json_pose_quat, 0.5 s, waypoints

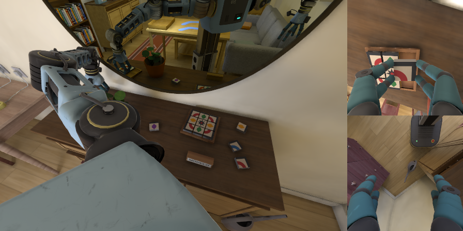R 364 -302 231, 0 0 -100, 0 100 0, 112, tips 19 -66 131, 19 66 131, -19 66 131, -19 -66 131. L 48 785 79, -17 2 -99, 83 -54 -15, 42, tips 19 29 131, 19 -29 131, -19 -29 131, -19 29 131. Base. Head 58 50. Camera 93 68 589, 34 54 -77, 85 -53 0
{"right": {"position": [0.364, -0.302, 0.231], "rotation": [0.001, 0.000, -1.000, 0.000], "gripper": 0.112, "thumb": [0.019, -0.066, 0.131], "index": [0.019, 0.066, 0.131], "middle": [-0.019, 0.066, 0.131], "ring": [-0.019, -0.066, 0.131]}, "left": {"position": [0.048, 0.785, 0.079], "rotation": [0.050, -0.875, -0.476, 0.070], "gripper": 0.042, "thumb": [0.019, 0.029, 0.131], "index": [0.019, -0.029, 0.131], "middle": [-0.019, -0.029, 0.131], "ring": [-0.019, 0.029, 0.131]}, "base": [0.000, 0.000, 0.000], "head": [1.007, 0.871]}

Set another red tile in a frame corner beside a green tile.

{"right": {"position": [0.364, -0.303, 0.231]}, "left": {"position": [0.047, 0.787, 0.056], "rotation": [0.056, -0.876, -0.475, 0.068], "gripper": 0.027, "thumb": [0.019, 0.018, 0.128], "index": [0.019, -0.012, 0.126], "middle": [-0.019, -0.013, 0.127], "ring": [-0.019, 0.013, 0.127]}, "head": [1.004, 0.871]}
